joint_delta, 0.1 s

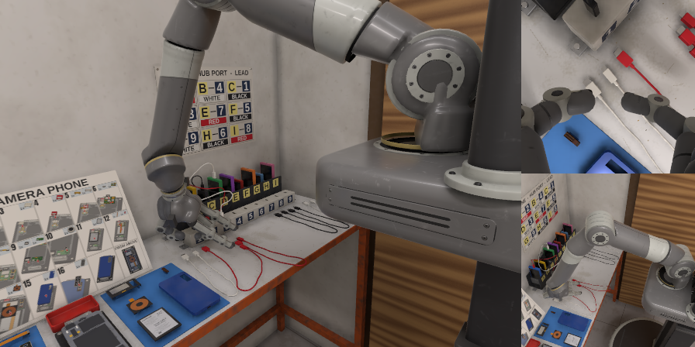R joints -23 56 -4 101 -62 29 -154, 632 89 849, 26 -32 -91, -78 -62 0, 27, tips 0 -26 158, 30 125 157, 0 24 160, -30 122 159. Torso joints 880. Base. Camera -108 535 1267, 68 -68 -27, -72 -70 -4

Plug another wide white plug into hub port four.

R516534522452500532431501t500500500i500499500m500500500r500503497 B500500500
